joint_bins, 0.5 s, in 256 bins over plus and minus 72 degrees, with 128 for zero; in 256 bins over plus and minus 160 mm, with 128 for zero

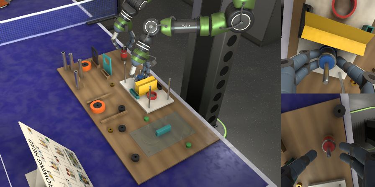R joints -18 -30 113 -23 -48 -143, 318 -175 92, 0 0 -100, -99 14 0, 41, tips 0 -30 146, 12 29 147, -12 29 147. L joints -40 -13 96 -35 -61 -117, 366 54 63, -2 0 -100, 98 21 -1, 25, tips 0 21 144, 12 -22 146, -12 -21 146. Torso joints 759. Base. Camera 948 938 901, -42 -62 -66, -84 54 2

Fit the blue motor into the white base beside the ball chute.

128 131 115 124 137 134 63 128 132 128 128 123 128 128 124 128 128 127 131 129 126 126 69 128 140 131 128 117 130 128 118 130 128 128 128 128
